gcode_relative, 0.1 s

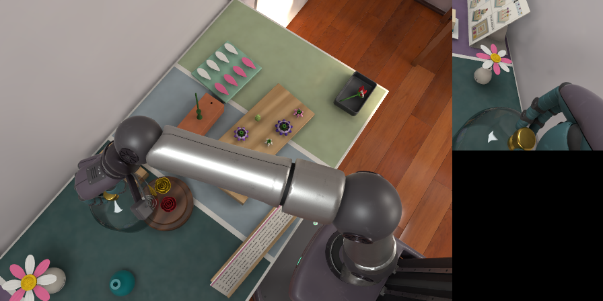R 588 233 336, 1 0 -100, 61 79 0, 20, tips 14 27 124, 24 61 126, 5 61 126, -10 42 56, -22 42 51. Base. Camera 314 212 1076, 17 -25 -95, -82 -58 1

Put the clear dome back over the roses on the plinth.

G91 G1 X-7.7 Y-15.2 Z-3.4 A0.0 B0.0 C0.0 S4.6
